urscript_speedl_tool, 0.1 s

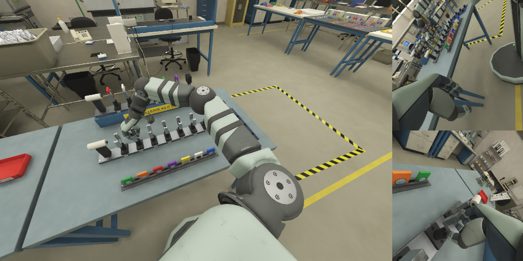R -295 505 379, 1 100 -1, -87 1 -50, 12, tips 13 27 104, 17 52 105, 3 50 105, -10 49 102. L -457 443 -284, -2 99 -12, -20 -12 -97, 30, tips 13 -18 104, 17 -60 105, 3 -60 105, -11 -61 103. Base. Head -41 50. Camera 602, 0 77 64, 100 0 0

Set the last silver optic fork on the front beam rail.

speedl(in_tool([0.002, 0.004, 0.016, 0.00, 0.00, 0.00]), a=5) # right
rq_move(255) # right
set_thumb([0.010, -0.050, 0.020]) # right
set_index([0.000, 0.030, 0.010]) # right
set_middle([-0.010, 0.010, 0.010]) # right
set_ring([0.000, 0.000, 0.000]) # right
speedl(in_tool([0.000, 0.000, 0.000, 0.00, 0.00, 0.00]), a=5) # left
rq_move(162) # left
set_thumb([0.000, 0.000, 0.000]) # left
set_index([0.000, 0.000, 0.000]) # left
set_middle([0.000, 0.000, 0.000]) # left
set_ring([0.000, 0.000, 0.000]) # left
set_base([0.000, 0.000, 0.00])
set_head([0.00, 0.00])
